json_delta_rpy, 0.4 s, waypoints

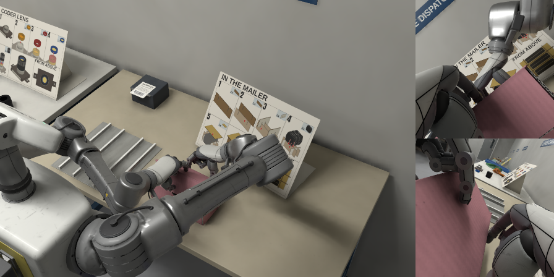R 626 -59 72, -17 23 -96, 9 97 21, 47, tips 11 7 134, 16 94 135, 7 47 80, -11 43 71. L 531 -48 136, 50 0 -87, -86 10 -49, 34, tips 13 -16 134, 16 -85 136, 7 -47 78, -11 -43 71. Base. Camera -270 -674 1257, 61 39 -68, 53 -85 -1

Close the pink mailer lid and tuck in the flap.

{"right": {"position": {"x": -1.8, "y": 0.5, "z": -1.1}, "rotation": {"roll": 0.0, "pitch": 0.3, "yaw": -0.2}, "grip": 0.43, "thumb": {"thumb_x": 0.1, "thumb_y": 2.8, "thumb_z": 0.4}, "index": {"index_x": 0.2, "index_y": -0.1, "index_z": 0.1}, "middle": {"middle_x": 0.0, "middle_y": 0.2, "middle_z": 0.2}, "ring": {"ring_x": 0.0, "ring_y": 0.2, "ring_z": -0.3}}, "left": {"position": {"x": -9.1, "y": -1.1, "z": -11.6}, "rotation": {"roll": 0.1, "pitch": -9.4, "yaw": -0.5}, "grip": 0.19, "thumb": {"thumb_x": 0.2, "thumb_y": -5.1, "thumb_z": -0.1}, "index": {"index_x": 0.1, "index_y": 6.9, "index_z": -0.9}, "middle": {"middle_x": -0.5, "middle_y": -0.1, "middle_z": 1.1}, "ring": {"ring_x": 0.0, "ring_y": 0.0, "ring_z": -1.0}}, "base": {"forward": 0.1, "left": 0.0, "turn_left": 0.0}}
